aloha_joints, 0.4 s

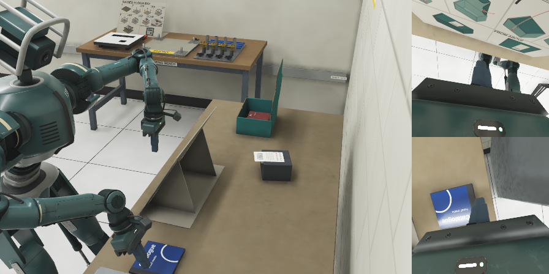R joints 87 54 -105 110 -121 62 -114, 505 -241 877, 42 0 -91, -1 -100 0, 0. L joints 103 67 -106 131 91 -84 65, 335 252 952, -1 0 -100, 4 -100 0, 0. Torso joints 393. Base. Camera 923 -1091 1757, -25 85 -46, 96 29 1
[1.798, 1.178, -1.856, 2.292, 1.594, -1.463, 1.135, 0.00, 1.518, 0.950, -1.840, 1.921, -2.120, 1.083, -1.985, 0.00, 0.393, 0.000, 0.000, 0.000]

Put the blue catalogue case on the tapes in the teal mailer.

[1.776, 1.062, -1.839, 2.288, 1.569, -1.437, 1.250, 0.00, 1.517, 0.951, -1.840, 1.917, -2.119, 1.080, -1.989, 0.00, 0.393, 0.000, 0.000, 0.000]
